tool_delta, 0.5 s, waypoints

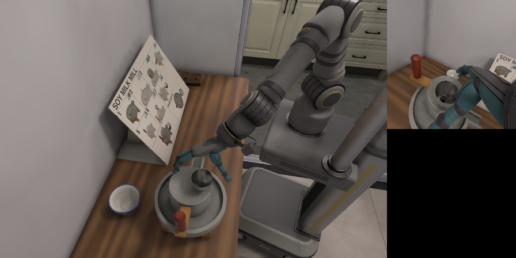R 16 549 320, -8 89 -44, -98 1 19, 81, tips 13 -25 95, 18 106 92, 4 104 95. Base. Camera 761, -1 75 66, 100 1 0

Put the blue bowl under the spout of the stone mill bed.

R508502484500500500500t499500499i500497503m500501500 B500500500
